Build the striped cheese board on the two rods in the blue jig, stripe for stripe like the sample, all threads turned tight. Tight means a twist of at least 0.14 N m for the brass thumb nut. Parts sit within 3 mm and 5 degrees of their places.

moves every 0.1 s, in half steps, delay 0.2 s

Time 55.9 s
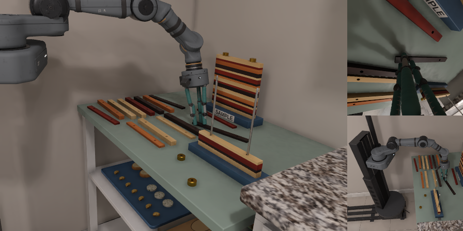C519 R531602535518597482596487524027e473501526

R482502522502510501516
hold
R499502502
hold
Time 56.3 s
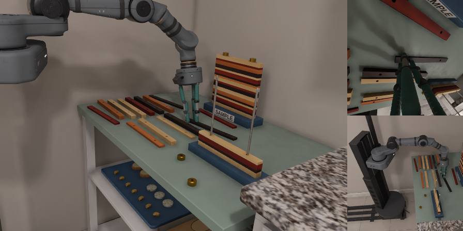C519 R526602542515597481598488514027e470502530

R500500500
hold
R500496500
R500482500
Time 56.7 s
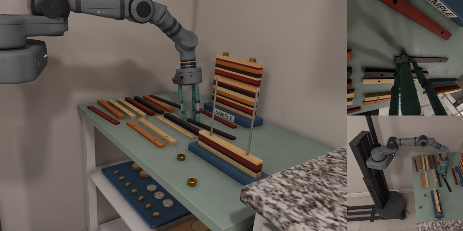C519 R525603542514597481598488513043e470502530

R502468497500502500500
R512470484506510501500
R522482469512520503500
R530494460516528505500
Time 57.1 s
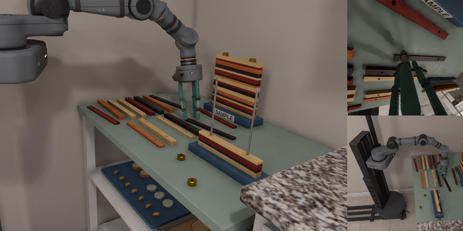C519 R526599542514597481598488513043e470499530

R531498458517532506500
R530500460516534508500
R527500460516532508500
R527500465516530508500
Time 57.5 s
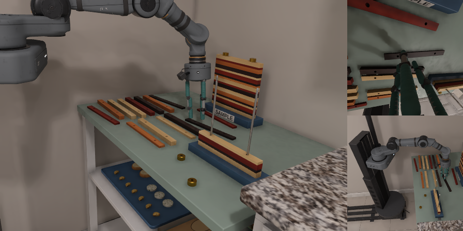C519 R531596535508599489599491492043e477498521

R523498470512526507500
R512500481507514504500
R503500495503504502500
R499500502
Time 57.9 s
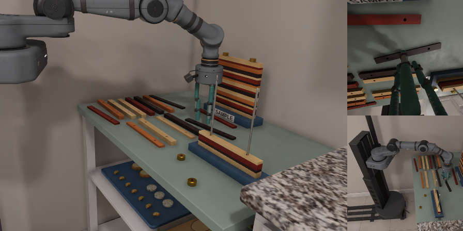C519 R537596527501600499595499469043e484502510

hold
hold
hold
hold
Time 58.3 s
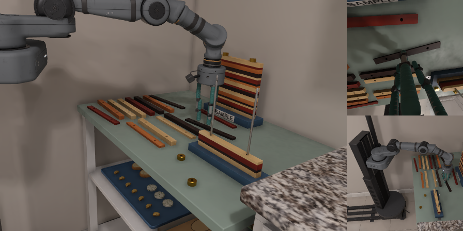C519 R537596526500600501594501467043e485502508

R507510497498496499500
R513522494498494499500
R513528494
R507526497500498500500
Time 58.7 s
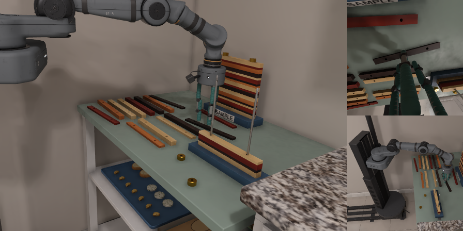C519 R538597526500600500595500468043e485504508

R500522500
R499516502
R502510501
hold
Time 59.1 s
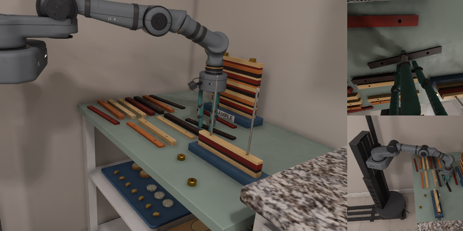C519 R539603525500600499596500470043e487510507

R500500500
R499498502500500500481
hold
hold
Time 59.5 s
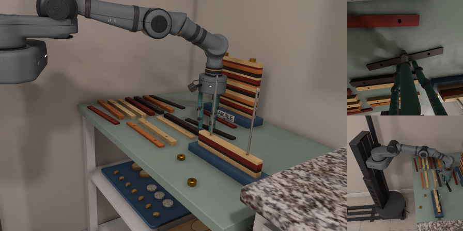C519 R539604525500600500595500470043e487512506

hold
hold
hold
hold
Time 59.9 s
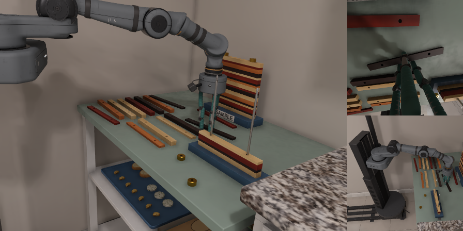C519 R539604525500600500595500470033e487512506

hold
hold
hold
R500476500
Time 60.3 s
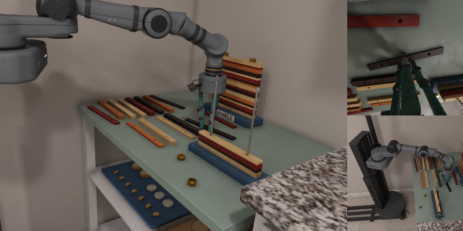C519 R539604525500600500596500470032e487512506

R501448498e494452506
R501424494
R499414486500500500500
R500412465500502500500
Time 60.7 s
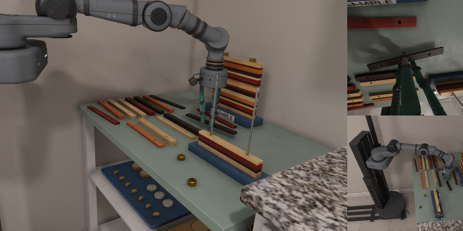C519 R540596525500600500595500470032e486506507

R503414445499504502500e493434472
R504418432499504502500
R506422426499504502500
R506422422499506502500
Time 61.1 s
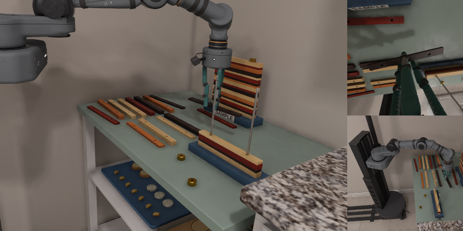C519 R540577516501600500595499469032e484490504

R506422422499506502500
R505422423499506502500
R505422423499504502500
R507424424500504500500
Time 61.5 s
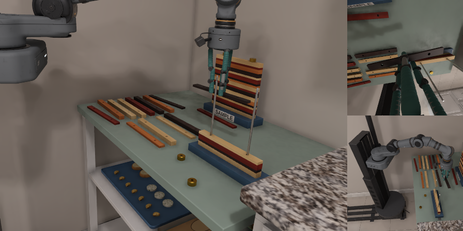C519 R542559499501600500594499465032e484477494

R507426420500506500500
R507432417499506502500
R508440411501506503500
R509454405
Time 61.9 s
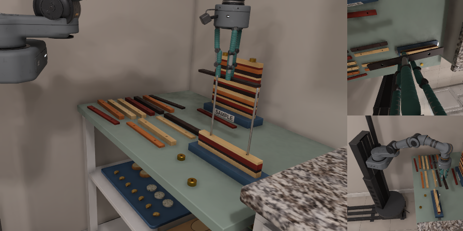C519 R543542482501600500592499461032e483469482

R509470402500504500500
R507484420500504500500
R504494444
R503500472
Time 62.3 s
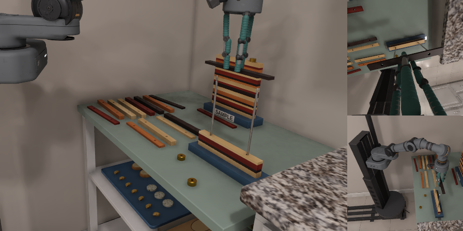C519 R545533461501600500591499458032e486468467

hold
hold
hold
R493512496498502499500e494494513
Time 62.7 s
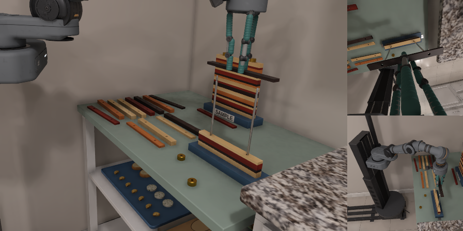C519 R546533456500600500591500458032e488470461

R490526494
R491528499
R497526501
R499526497
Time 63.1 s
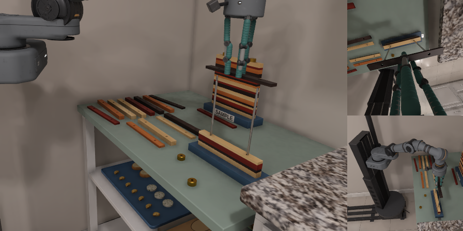C519 R544537455501600500590499457032e486469463

R501526498
R500522500
R500518500
R500510500
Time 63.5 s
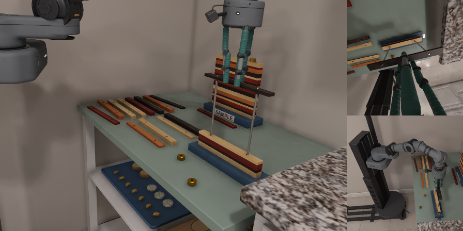C519 R544542455501600499590499457032e485470464

hold
hold
R500522500
R500550500501498503500
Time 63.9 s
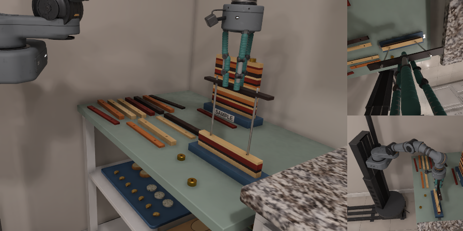C519 R544544455501600499590499457032e485470465

R500578500
R502598501
R500606500e506550509
R500606500e507556507
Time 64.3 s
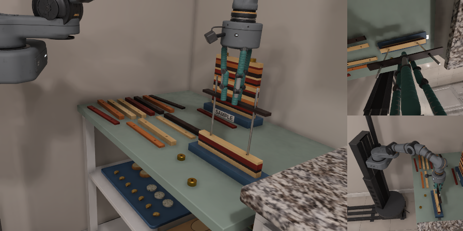C519 R544557455499600500591501458032e487474465

R500598500e507554504
R500584500e505550503
R500558500501500498500
R500532500
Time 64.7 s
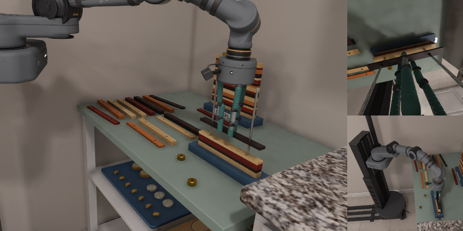C519 R544580455499600499591500458032e489486466

R500512500
hold
hold
R499500502500500500511
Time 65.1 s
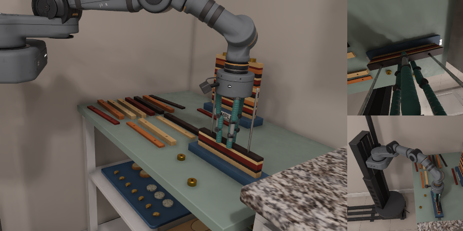C519 R544586455500600500591500458032e490492466

hold
R500500500
hold
hold
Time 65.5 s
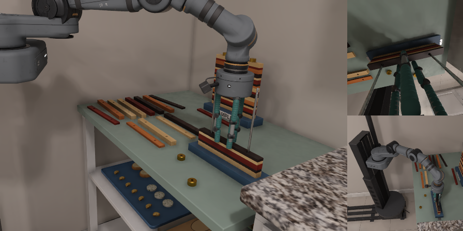C519 R544586455500600499591500458044e490492466

hold
R500476500
R500450500
R500422500502500501500
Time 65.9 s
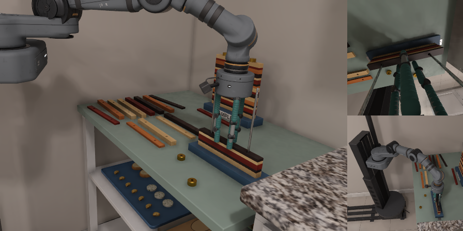C519 R544586455500600500591500458043e490492466

R498406499
R500396500
R500394500
R500394500
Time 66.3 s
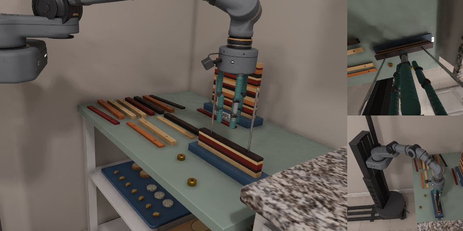C519 R544568455500600500591500458043e488482465

R499396502
R496398510
R492404521
R479424548e483470527
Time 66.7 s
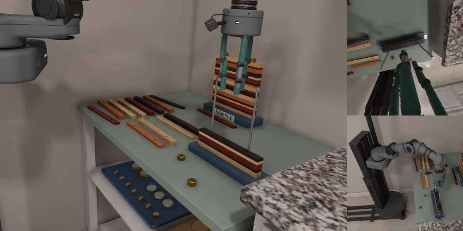C519 R544544455500600500591500458043e486471464

R468448574
R460474595499500502500
R460494600
R459508597
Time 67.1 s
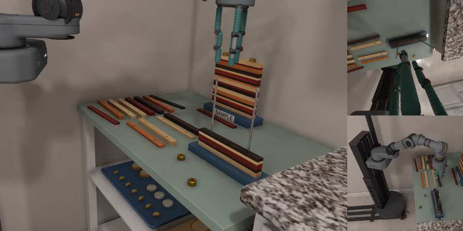C519 R539529467500600501591500458043e481463469

R460516595
R460524595
R461532594
R463538590e469502561
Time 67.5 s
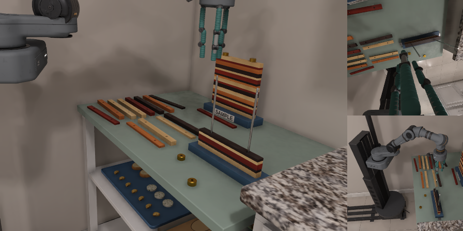C519 R530531489500600500591500458043e472456485

R463544587e469510561
R463548587
R465548587
R466550585
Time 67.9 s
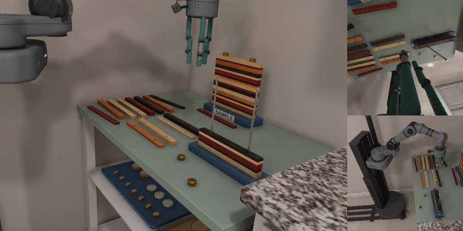C519 R521540509500600500591500458043e465456498

R465550584
R464550586
R465548587
R465548587
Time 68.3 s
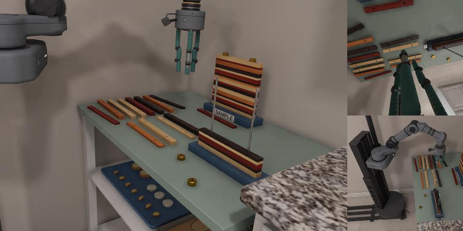C519 R514552528499600500591501457043e461459510

R465550587
R464550586501500498500
R465550584
R465548587
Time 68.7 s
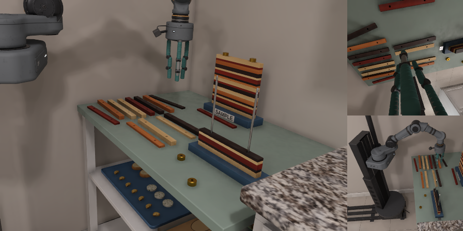C519 R506563547499600500590501457043e458465522

R465548587
R465550587e481552554
R466550585
R464550586
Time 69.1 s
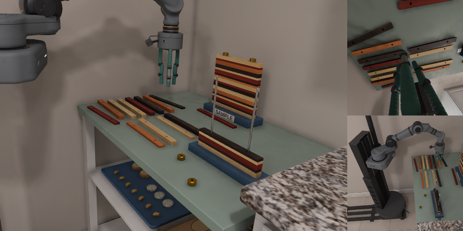C519 R498574566500600500590500457043e455473535

R466550585
R471556578
R475560567
R484556542
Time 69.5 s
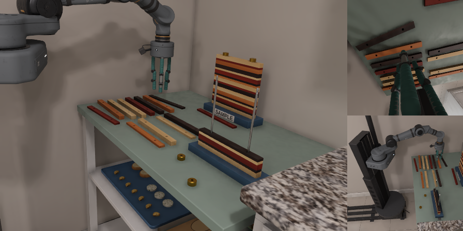C519 R490585585500600499590500457043e452487546

R497546517
R505526503
hold
R500500500
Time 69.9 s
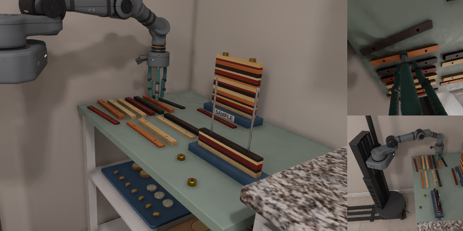C519 R487596593500600499590500457043e450501551

hold
hold
hold
hold
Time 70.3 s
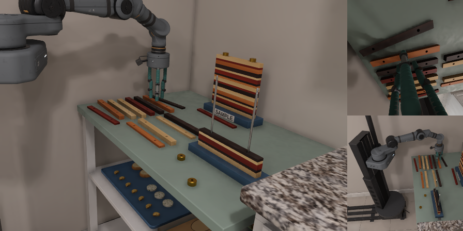C519 R487597593500600500591500457043e451502551

R502500501
R503500499
R503500499
hold
hold
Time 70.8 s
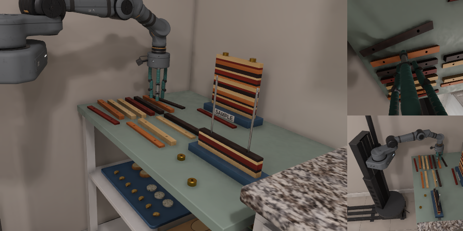C519 R487597593500600500591500458043e451502551

hold
R497512498
R495522497498500499500
R497526498
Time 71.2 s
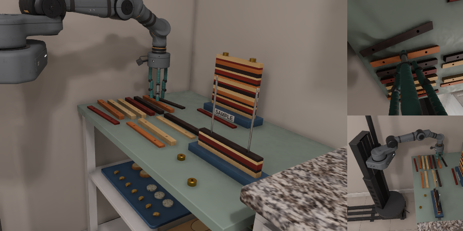C519 R487597593500600500591500457043e451502551

R499522502
R500520500
R500516500
hold
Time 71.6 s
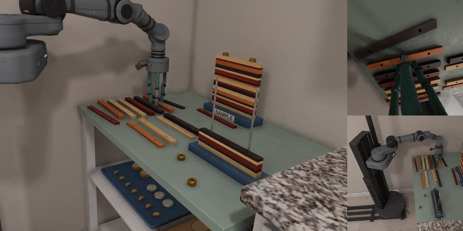C519 R486602592500600499591500458043e451506552

R502502501
hold
R500500500500500500481
R500500500
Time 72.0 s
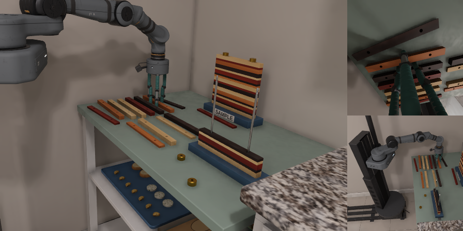C519 R487604592500600500591500457043e451508551

hold
hold
hold
hold
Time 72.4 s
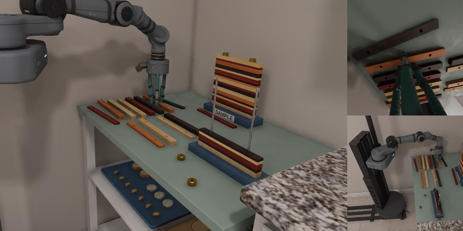C519 R487604592500600500591500457033e451508551

hold
hold
hold
hold
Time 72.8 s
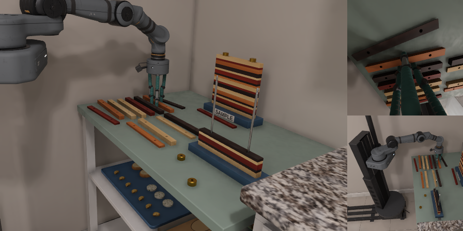C519 R487604592500600500591500457032e451508551

R500476500
R502452497502500501500
R506434483e500436493
R514426466e499428483
R524432442e506428471
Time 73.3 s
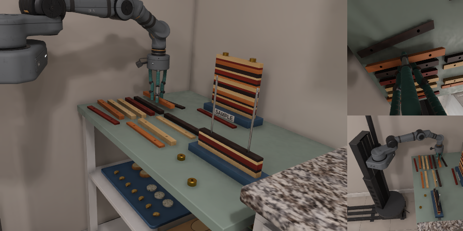C519 R487597592500600501590500457032e451502551

R532446421
R536452412
R536450412
R537450413
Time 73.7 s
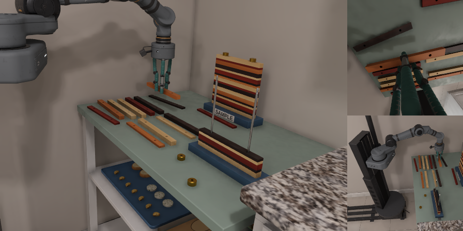C519 R493583578500600501591500457032e452486545

R537452413
R537452413
R537452413
R537452413
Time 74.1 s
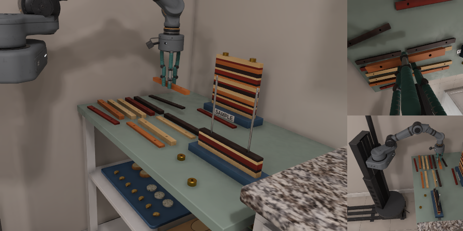C519 R501572559500600501591500458032e455473533

R536452414
R536452414
R536452414
R538450415e517484449
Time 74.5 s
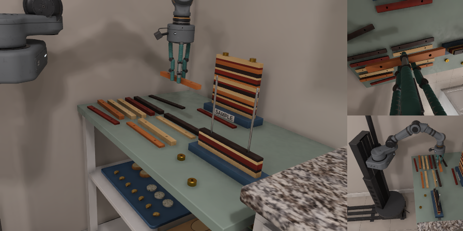C519 R509562540500600501591500458032e459465521

R538452415
R536452414
R537452413
R539452414
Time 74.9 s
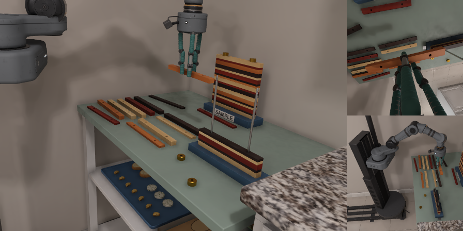C519 R518551521500600501591500458032e463460509

R536454414
R537458413
R540462409
R541470408
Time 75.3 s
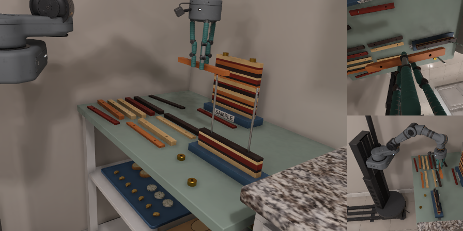C519 R526540501500600500591500458032e468457496

R542478406
R542486406
R540492405
R541496403
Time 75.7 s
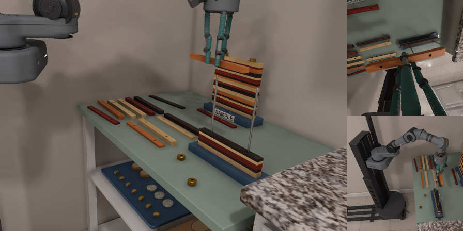C519 R535534481500600500591500458032e475459483

R541500408500500500490
R532500428
R523500451
R512500477
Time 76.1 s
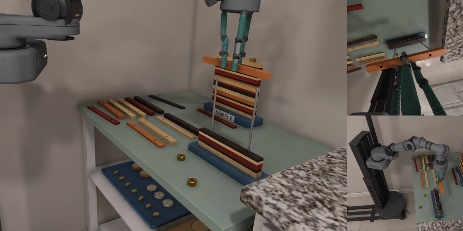C519 R544533460499600500591501458032e485466467

hold
hold
hold
hold
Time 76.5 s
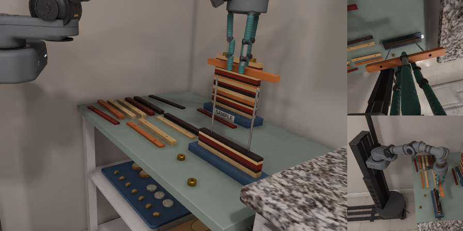C519 R546533456500600500591500458032e489472460

hold
hold
hold
hold
R494512494498500499500
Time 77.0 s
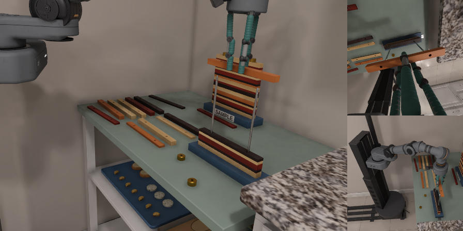C519 R546533456500600500591500458032e489471460

R489526491e478478517
R490526496499502497500e484490518
R496524500
R500524500
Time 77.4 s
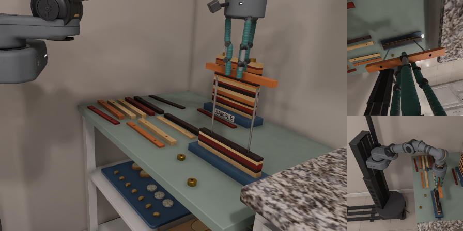C519 R544537455500600500591500457032e486469462

R501526498
R500524500
R500518500
R500508500
